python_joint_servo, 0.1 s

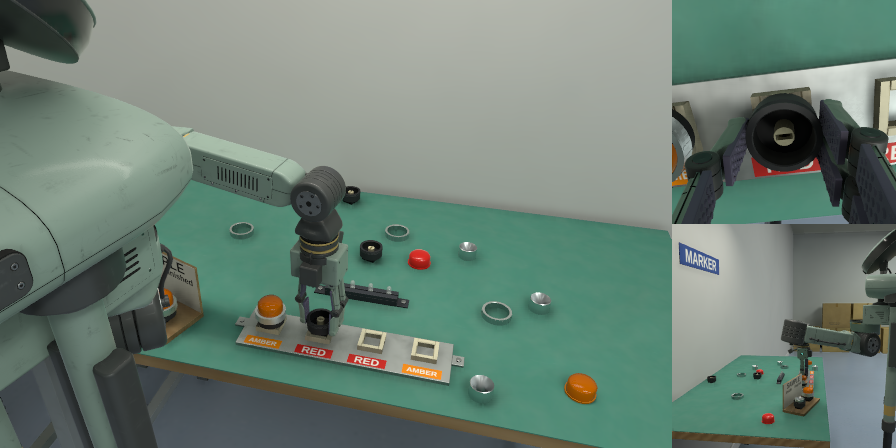R joints -51 101 87 135 80 84 -92, 548 -101 49, 0 -1 -100, 14 -99 1, 47. Torso joints 605. Base. Camera -114 -499 716, 74 41 -52, 49 -87 1
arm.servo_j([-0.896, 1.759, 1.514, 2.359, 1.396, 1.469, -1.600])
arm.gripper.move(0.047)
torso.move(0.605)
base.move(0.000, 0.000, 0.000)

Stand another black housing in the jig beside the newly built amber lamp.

arm.servo_j([-0.894, 1.752, 1.534, 2.363, 1.416, 1.459, -1.603])
arm.gripper.move(0.037)
